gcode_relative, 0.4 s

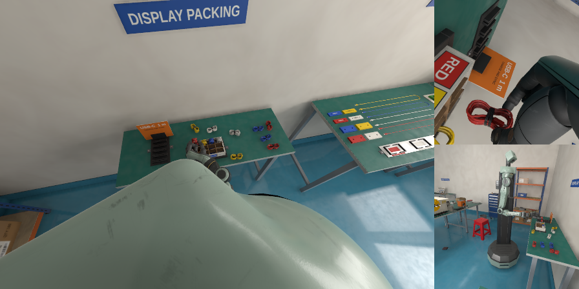R 207 482 907, 44 89 -14, -89 45 6, 16, tips 20 33 148, 20 81 150, 8 54 76, -14 52 68. Base. Head 56 59. Camera 68 56 1597, 29 43 -85, 83 -56 0

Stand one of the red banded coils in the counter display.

G91 G1 X-0.5 Y-0.3 Z-4.1 A0.5 B-0.5 C0.0 S0.1
